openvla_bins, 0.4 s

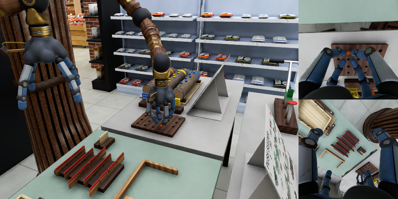R -319 -26 762, 2 91 41, 48 -37 79, 195, tips 0 -110 179, 109 0 179, 0 109 179, -109 0 179. L 59 97 1120, 2 91 41, -95 15 -27, 29, tips 0 24 179, 24 0 179, 0 -24 179, -24 0 179. Base. Camera 621, -2 -91 -41

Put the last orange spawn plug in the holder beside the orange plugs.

128 128 128 128 128 128 255 128 128 128 128 128 128 128 128 128 128 128 128 129 143 136 128 128 128 30 128 126 127 124 128 126 128 131 126 132 128 126 128 128 128
